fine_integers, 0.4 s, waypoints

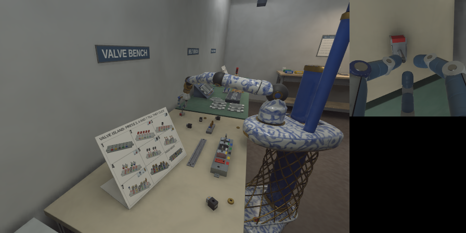R 515 -537 82, 17 -21 -96, 22 -94 24, 20, tips 0 -18 146, 16 9 146, -16 9 146. Base. Camera 758 841 565, -12 -92 -38, -99 12 1
51540,-53660,8190,28830,3549,2179,2003,0,-1828,14618,1560,895,14606,-1551,869,14628,0,0,0

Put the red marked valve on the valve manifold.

51540,-53629,5704,28782,3541,2228,2011,0,-1727,14620,1522,868,14614,-1456,818,14626,0,-8,1
